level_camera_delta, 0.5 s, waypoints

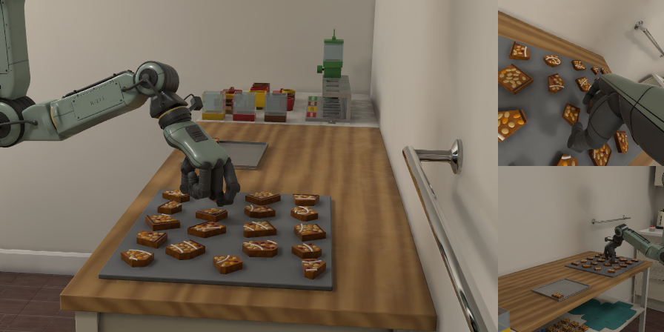R -74 471 1441, 0 100 1, 74 1 -68, 30, tips 22 22 129, 22 90 130, 8 53 89, -13 48 80. Base. Camera 513, 0 26 96, 100 -1 0

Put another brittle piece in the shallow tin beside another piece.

R503506424498510500499t500500500i500500500m500500500r500500499 B500500500
